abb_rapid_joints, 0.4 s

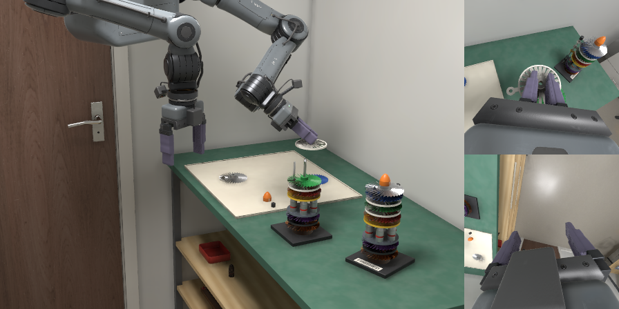R joints 103 47 -116 107 -71 3 149, 463 -265 355, 0 0 -100, 0 -100 0, 94. L joints 57 37 -111 108 69 -95 -121, 503 221 284, 66 39 -64, 52 -86 0, 19. Torso joints 778. Base. Camera 1518 -1387 893, -59 73 -33, 78 63 0
T_ROB_R: MoveAbsJ [102.6,46.6,-116.5,106.9,-71.1,3.3,148.8], vmax, fine, tool0;
T_ROB_R: g_MoveTo 94.0;
T_ROB_L: MoveAbsJ [57.1,37.0,-110.9,108.0,68.8,-95.1,-121.4], vmax, fine, tool0;
T_ROB_L: g_MoveTo 19.4;
Set_torso [778.3];
Set_base [0.0,0.0,0.0];

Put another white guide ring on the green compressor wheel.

T_ROB_R: MoveAbsJ [102.5,46.6,-116.4,106.9,-71.1,3.3,148.9], vmax, fine, tool0;
T_ROB_L: MoveAbsJ [58.6,25.4,-109.9,97.3,63.0,-107.0,-110.9], vmax, fine, tool0;
T_ROB_L: g_MoveTo 0.5;
Set_base [0.1,-0.1,0.0];
